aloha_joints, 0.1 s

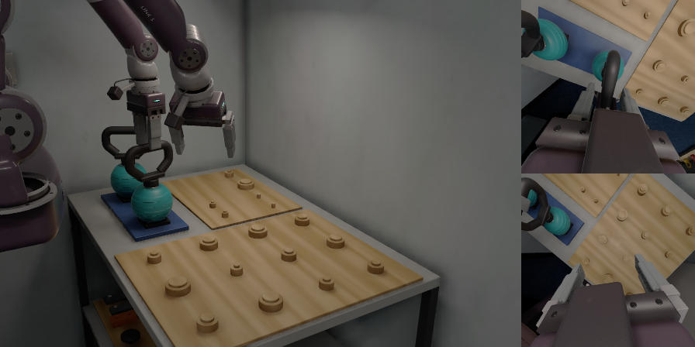R joints -12 -5 43 101 36 26 -69, 430 -55 281, 27 32 -91, 76 -65 0, 94. L joints 5 7 37 100 0 36 8, 402 218 229, 0 0 -100, 23 -97 0, 48. Torso joints 801. Base. Camera 23 -967 579, 48 81 -33, 86 -50 1
[0.084, 0.118, 0.650, 1.747, 0.002, 0.622, 0.147, 0.51, -0.201, -0.081, 0.742, 1.764, 0.634, 0.451, -1.208, 1.00, 0.801, 0.000, 0.000, 0.000]

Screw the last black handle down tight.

[0.086, 0.144, 0.671, 1.742, 0.002, 0.582, 0.153, 0.51, -0.201, -0.081, 0.742, 1.764, 0.634, 0.451, -1.208, 1.00, 0.801, 0.000, 0.000, 0.000]
